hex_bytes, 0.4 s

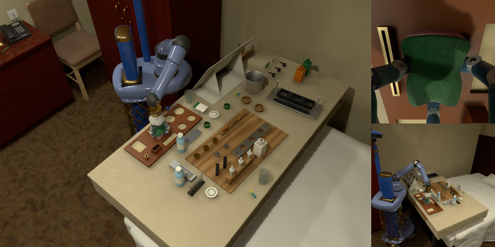R -224 1426 1232, 1 100 1, 34 0 -94, 54, tips 0 -34 147, 30 19 147, -30 18 147. Base. Camera 2332, -4 74 67, 100 5 0

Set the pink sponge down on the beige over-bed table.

85E7D27FA800800800BBB8008017FF8048058007FA7FF804800800800
